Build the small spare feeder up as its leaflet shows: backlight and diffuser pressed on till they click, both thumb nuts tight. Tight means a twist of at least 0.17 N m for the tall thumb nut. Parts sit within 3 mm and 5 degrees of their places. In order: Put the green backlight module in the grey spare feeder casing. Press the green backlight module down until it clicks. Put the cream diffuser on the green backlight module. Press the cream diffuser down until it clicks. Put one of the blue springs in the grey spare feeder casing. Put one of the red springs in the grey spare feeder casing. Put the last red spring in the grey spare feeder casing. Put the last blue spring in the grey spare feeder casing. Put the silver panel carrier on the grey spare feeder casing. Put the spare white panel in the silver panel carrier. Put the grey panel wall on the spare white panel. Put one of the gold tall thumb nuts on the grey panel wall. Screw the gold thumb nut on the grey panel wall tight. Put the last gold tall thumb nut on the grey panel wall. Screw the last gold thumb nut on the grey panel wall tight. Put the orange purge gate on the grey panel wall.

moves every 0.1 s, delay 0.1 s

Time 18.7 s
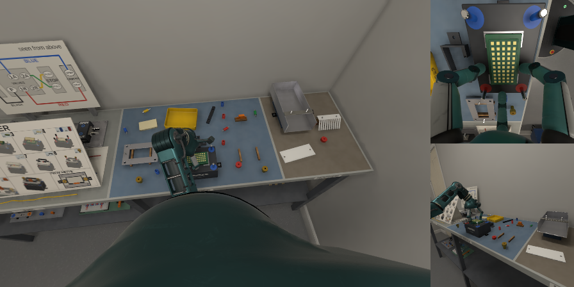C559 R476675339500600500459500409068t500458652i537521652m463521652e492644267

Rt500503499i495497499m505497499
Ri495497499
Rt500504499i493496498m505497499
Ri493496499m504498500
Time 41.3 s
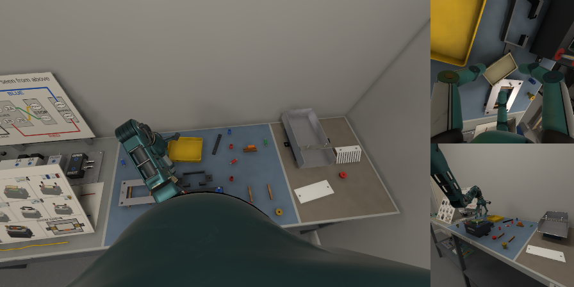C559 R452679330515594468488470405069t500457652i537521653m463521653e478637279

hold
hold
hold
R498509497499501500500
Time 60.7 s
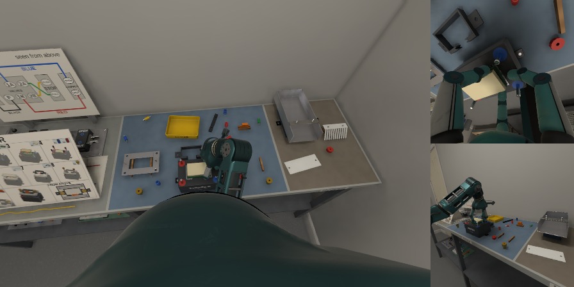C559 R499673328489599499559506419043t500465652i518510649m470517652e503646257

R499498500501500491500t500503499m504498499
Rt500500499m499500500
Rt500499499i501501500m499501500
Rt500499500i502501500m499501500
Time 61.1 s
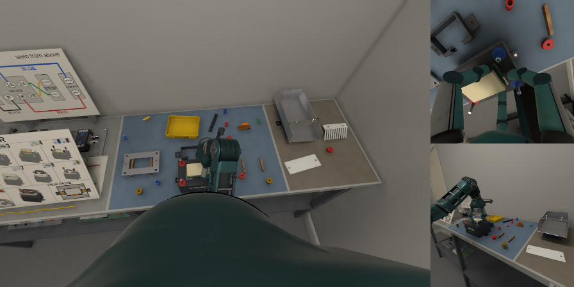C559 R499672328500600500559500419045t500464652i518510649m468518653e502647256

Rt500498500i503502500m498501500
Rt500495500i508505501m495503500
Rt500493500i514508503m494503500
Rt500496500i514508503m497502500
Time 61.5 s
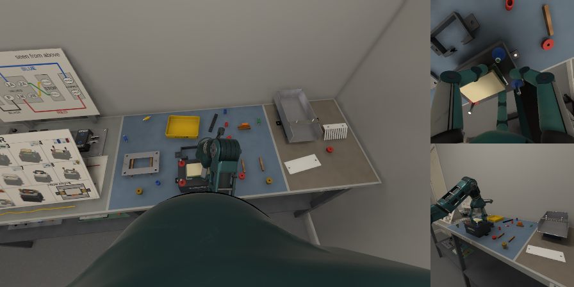C559 R499672328500600500559500419055t500460652i523514650m465520653e502647256

Rt500499500
Rt500501500i505503501
hold
hold
R500493500i501501500
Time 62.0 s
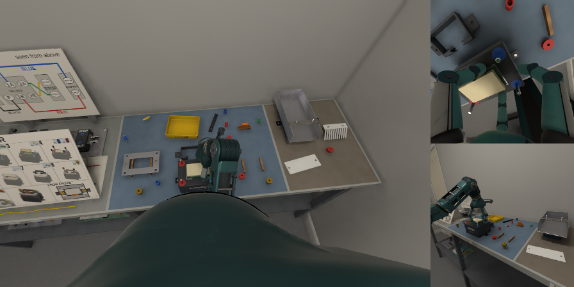C559 R499672328500600500559500419067t500458652i535520652m463521653e502647256

R498487499t500503500i498499500m503498500
R492488499t500508500i493496500m508496500
R484495498t500512500i490494500m511494500
R480498498t500512500i490494500m511494500
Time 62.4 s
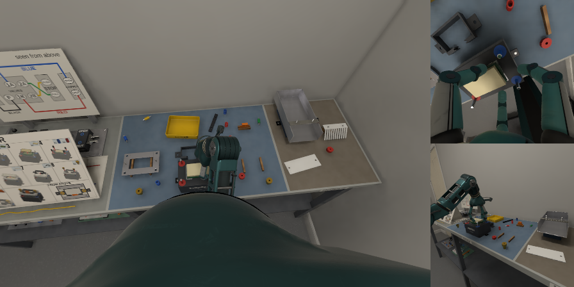C559 R498669327500600500559500419061t500461652i534519652m466520653e502646258

R479499498t500511500i490494500m510494500
R479499498t500507498i491495497m509495497
R481499498t500501500i499499500m502499500
R488499498t500502499i497499499m503498499
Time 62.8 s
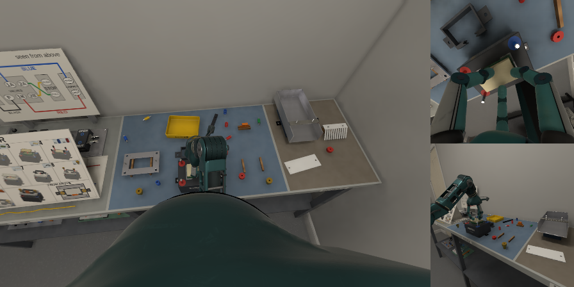C559 R489668327500600500559500419032t500475652i521512652m479512652e500647257

Rt500511496i487493494m514492494
Rt500501501i500500501m500500501
Rt500502500i497498500m503498499
Rt500508497i490494496m511494495
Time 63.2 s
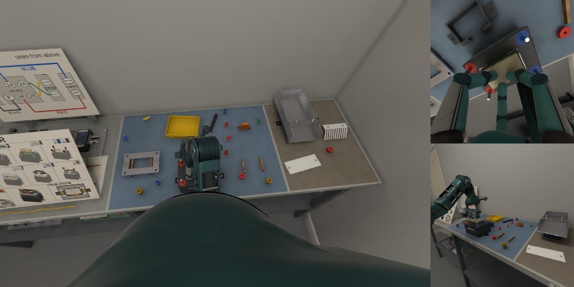C559 R486668326500600500559500419016t500482650i514508649m487508649e500647257

Rt500499501i501501501m499501501
Rt500505499i494497498m506497498
R500501500t500495503i507504504m492505504
R500504500
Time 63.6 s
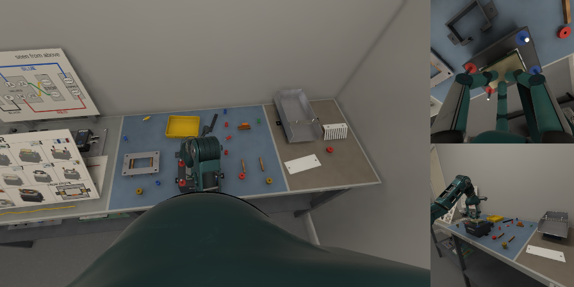C559 R486668326500600500559500419012t500483651i512507650m489507649e500647257

R500507500
R500508500
R500508500
Ri502501501m499501501
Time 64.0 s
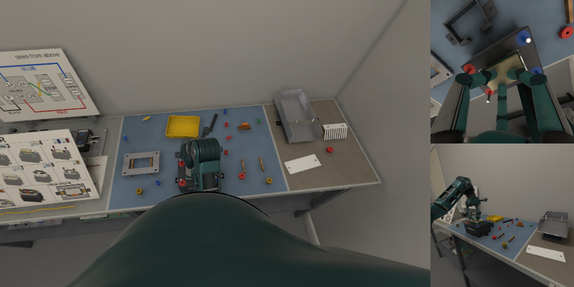C559 R486670326500600500559500419021t500481652i516509652m483510652e500647256

hold
R500500501t500498501
R501494501t500495501i506503502m495503502
R507493502t500488501i512507501m489506501
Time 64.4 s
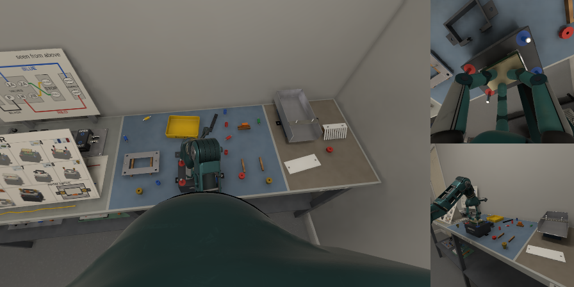C559 R486670327500600500559500419022t500480652i517510652m483510652e500647256

R513496501t500486500i513507500m487507500
R517499501t500486499i512507499m487507499
R517500501t500501500i500500499m500500499
R511500502t500499500i501501500m499501500
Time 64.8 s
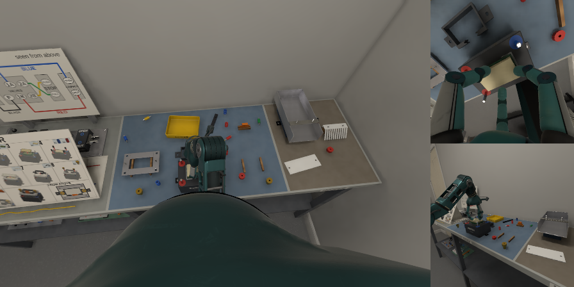C559 R491668327500600500559500419052t500465653i530517653m471517653e501647257

Rt500495500i505503500m495503500
Rt500491500i507504500m492504500
hold
R500500499
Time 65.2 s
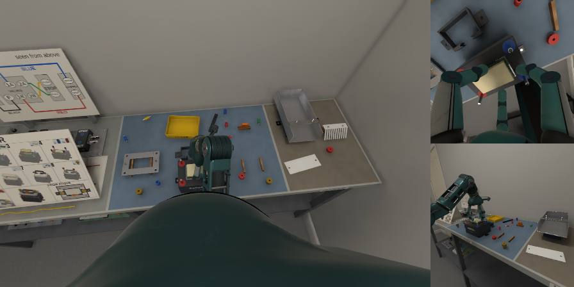C559 R493668327500600500559500419062t500460653i534520652m466520652e501646258

hold
R500504500
R500508500
R500510500
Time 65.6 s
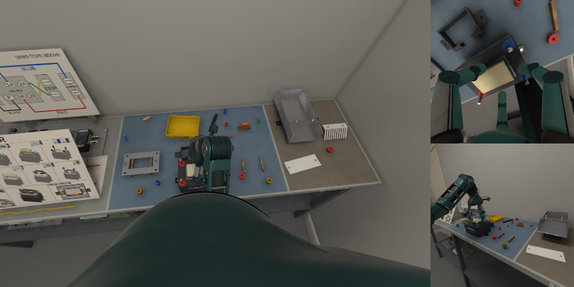C559 R493669327500600500559500419067t500458653i536521652m464521652e501647257

R500509500
R500506500
hold
hold
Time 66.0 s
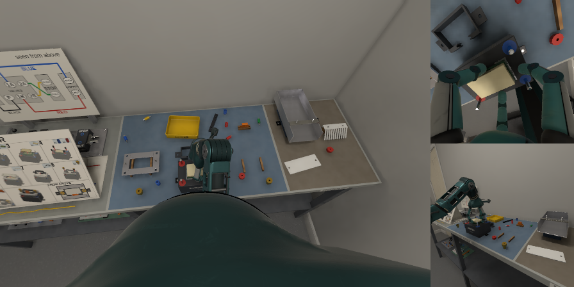C559 R493672327500600500559500419067t500458653i536521652m463521652e501647256

hold
Rt500506500i495497500m505497500
Rt500511500i491495500m510495500
Rt500504499i496498499m504498499
Rt500501500i499500500m499500500
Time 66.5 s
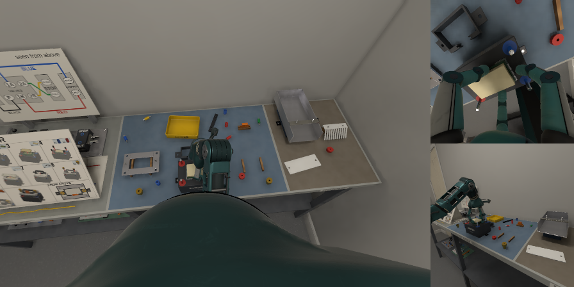C559 R493672327500600500559500419055t500464653i530518652m468518653e501647255

Ri497498500
Rt500505499i496498499m505497499
Rt500506499i494497499m507496499
hold
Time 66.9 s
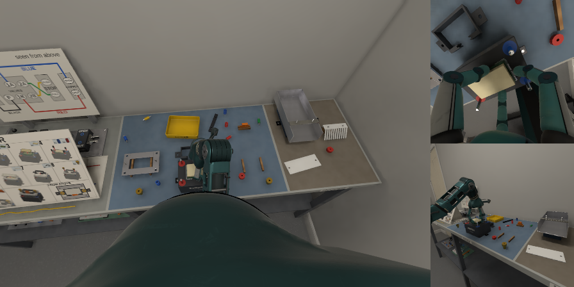C559 R493672327500600500559500419052t500465653i528516652m468518652e501647255

R500499500t500505499
R501497500
hold
R500498500
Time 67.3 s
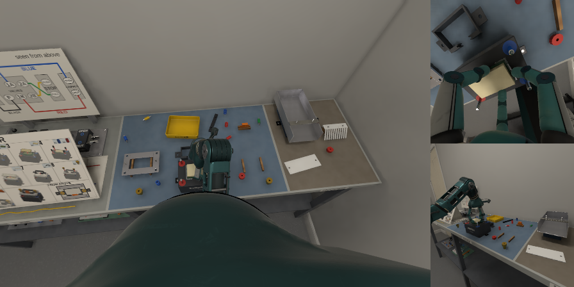C559 R493672327500600500559500419050t500465653i525514651m468518653e501647256

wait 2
Rt500504499m505497499
Rt500501500m502499500
Rt500499500m499500500
Rt500499500i501501500m499501500
Rt500498500i502501500m498501500
